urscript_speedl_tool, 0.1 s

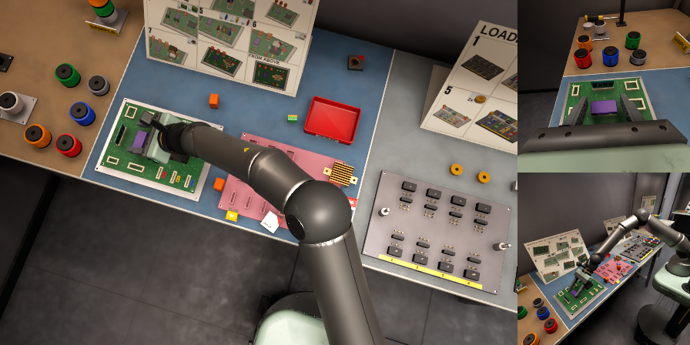R -295 995 342, -76 60 23, 29 -1 96, 59. Base. Camera 1048, 0 97 25, 100 0 0

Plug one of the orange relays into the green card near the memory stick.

speedl(in_tool([0.009, 0.103, -0.117, 0.07, -0.01, -0.07]), a=5)
rq_move(157)
set_base([0.000, 0.000, 0.00])
